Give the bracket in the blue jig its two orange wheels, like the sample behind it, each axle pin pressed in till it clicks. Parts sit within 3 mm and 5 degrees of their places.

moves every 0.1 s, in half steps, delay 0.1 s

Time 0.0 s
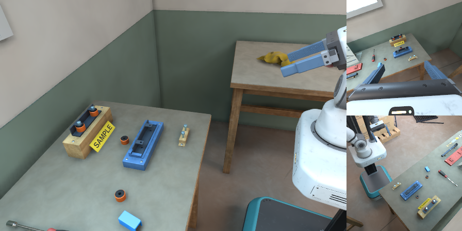C537 R559560373423553536548513587110e648499429

hold
R492502497
R483506494500500500495
R459518493
R436534497499500497495
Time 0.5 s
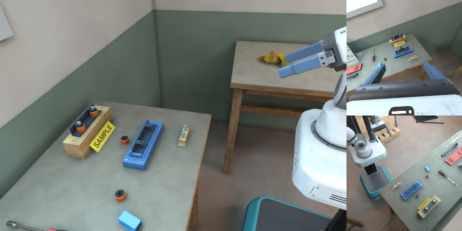C537 R557561372423553535548513587105e648498427

R417550507499500494500
R408558515496500491495
R405562522496500488500
R404564524494502487495
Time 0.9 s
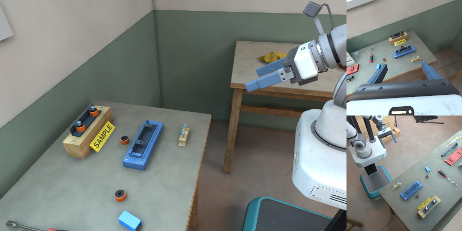C537 R540571374426557535549511586095e647492409

R403564526494502484500
R403564528494500484495
R405564530494500484500
R407564531494500484495
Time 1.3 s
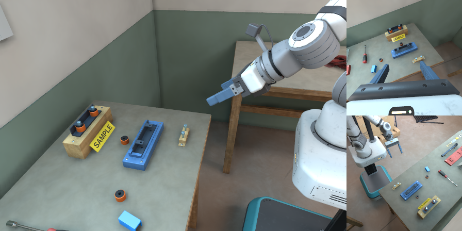C537 R521584380433567533551509585085e630488391

R406564532495502482500
R406564532495502482495
R407564533494500484500
R409564532494500484495
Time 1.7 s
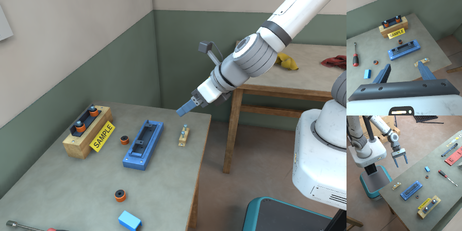C537 R502597386443576531554506584075e607490384

R407564533494500484500
R409566532495502482495
R409566532495502482500
R410566533494500484495
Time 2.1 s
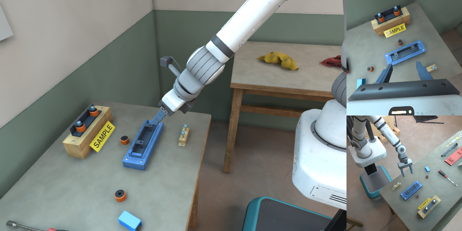C537 R484611393453584528555503584065e583497383

R412568534494500484500
R413568532495500485495
R417568530496500488500
R420568529496500491500
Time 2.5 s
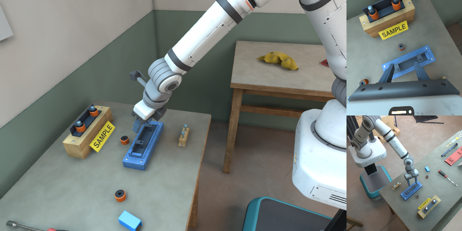C537 R466625400463590524555500583055e562510386

R435560527497502493500
R452548519499500497497
R471532512500500500500
R483522508
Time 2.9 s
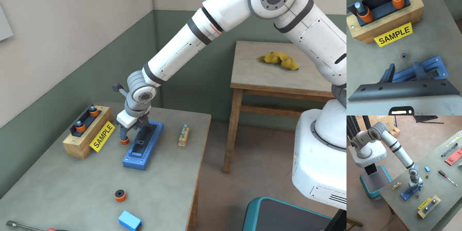C537 R454636405467592523556499583052e548524389

R490514505
R494508501
hold
R500502500
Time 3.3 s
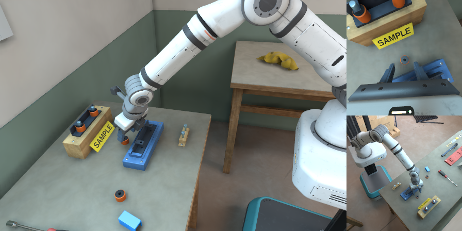C537 R452639406467592523556499583052e545528390

hold
hold
R500500500
R497508505
R492520509
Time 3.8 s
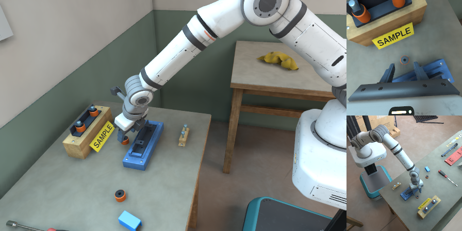C537 R452639406467592523556499583052e545528390

R488530511
R488530511500500500491
R490526508
R492518505500500500488
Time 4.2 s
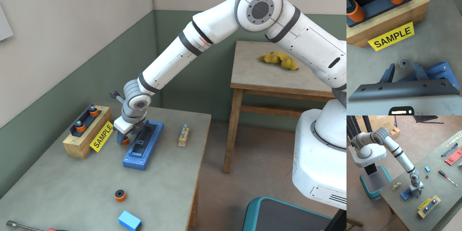C537 R450645408467592523556499583052e542532391

R496514502
R496508502
hold
R500500500
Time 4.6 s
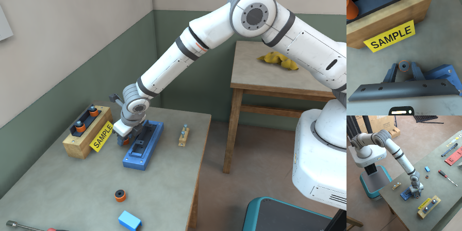C537 R449648409467592523556499583040e540535392

hold
R500500500500500500460
hold
hold
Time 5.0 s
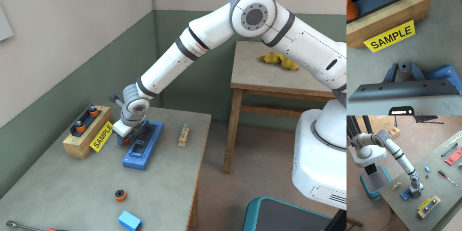C537 R449648409467592523556499583040e540535392

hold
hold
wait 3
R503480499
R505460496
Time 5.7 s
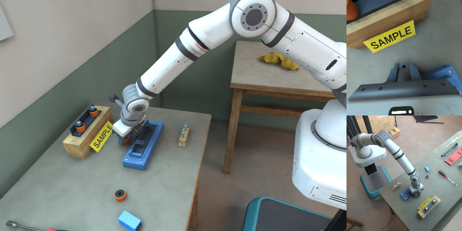C537 R449648409467592523556499583029e540535392

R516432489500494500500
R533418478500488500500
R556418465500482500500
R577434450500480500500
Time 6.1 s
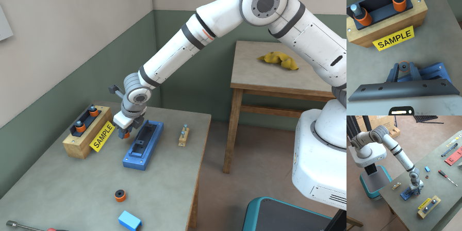C537 R452636407466592522553499585030e546526391

R590460441500480500500
R590480441500480500500
R576510449499484497500
R551534461499486497500
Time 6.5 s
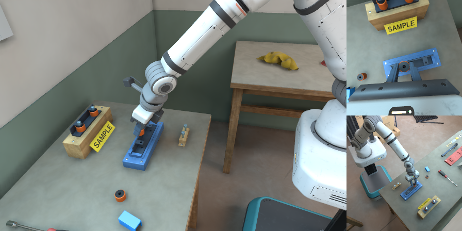C537 R468627396463591517540499592029e560512387

R522550476498490499500
R504550490500494500500
R497536498
R494524501
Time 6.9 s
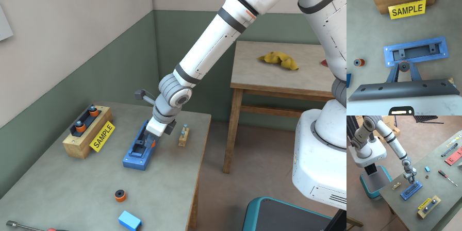C537 R475635390462592514533499594029e560512385

R494512501
R497506501
hold
R500500500
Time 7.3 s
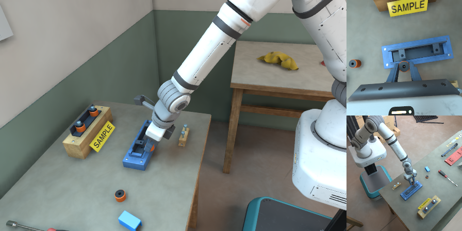C537 R474638390462592514533499594029e557514385

hold
hold
R497500501
R494500501
R492502502
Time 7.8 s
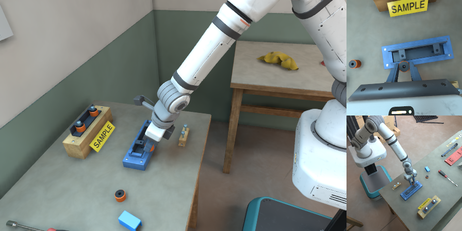C537 R473638390462592514533499594029e557515385

R489502502
R489500502
R488498504
R489498502
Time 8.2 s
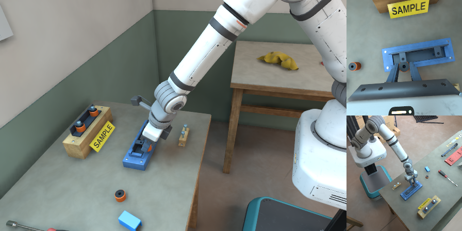C537 R471639391462592514533499594029e556516385

R489500502
R489500502
R490500505
R491500504
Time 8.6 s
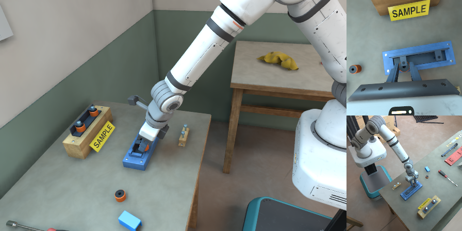C537 R469639391462592514533499594029e555517385

R489500502
R490498501
R494498501
R499498502500500500510
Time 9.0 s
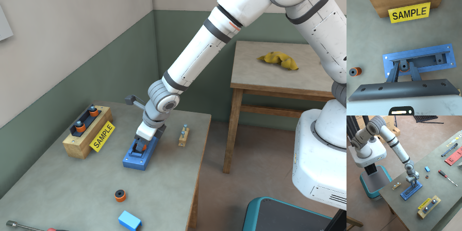C537 R467639392463592514533499594029e554518386

R500500500500500500508
hold
hold
hold
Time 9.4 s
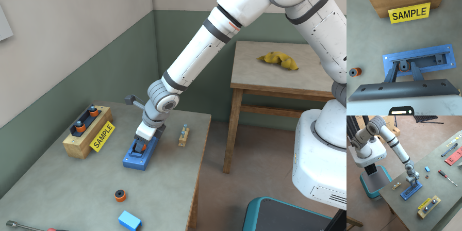C537 R467639392463592514533499594037e554518386

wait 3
R507484497
R514468497
R527458498499500502500
R536462504501500503500
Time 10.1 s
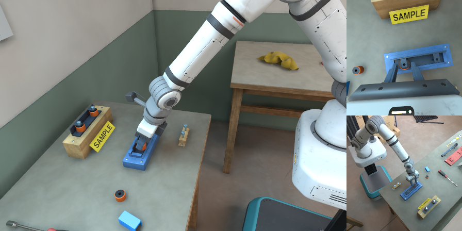C537 R469635392462592514533499594037e556516385

R541472514503502507500
R540482519505502510497
R538492519504504512500
R531498515505504510500
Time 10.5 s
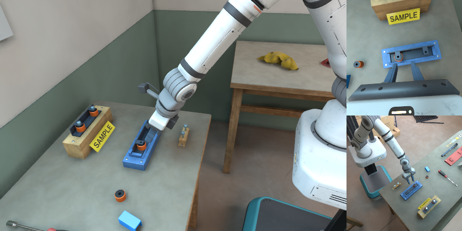C537 R477630394457589516534499594035e564509386

R525500513505502508500
R523500512503502507500
R522498514502502508500
R521500511502502508500
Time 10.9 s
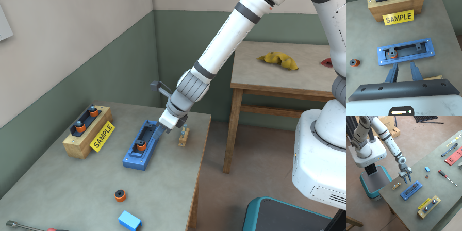C537 R482629397453586519536499593034e567506387

R520500513505502508500
R522502514505504508497
R524500515504504509500
R526502514504502509500
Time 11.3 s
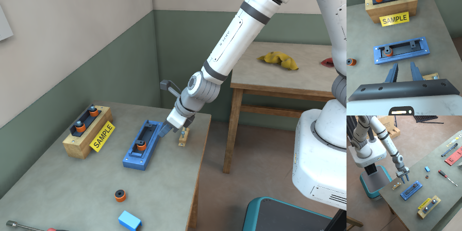C537 R486630399448583522538499593033e570505387

R530502519505502510500
R537506524506504513500
R547510530505506518500
R555516533507506519497
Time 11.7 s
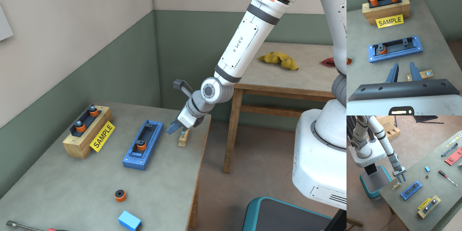C537 R493631403442577526540499592031e572503388

R545524526505504515500
R529532518504502509500
R511532512
R503526507
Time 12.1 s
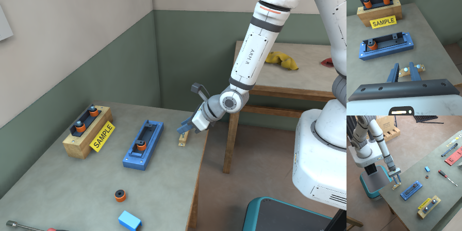C537 R501636408436571530542500591028e569505390

R499516502
R497510501
hold
hold
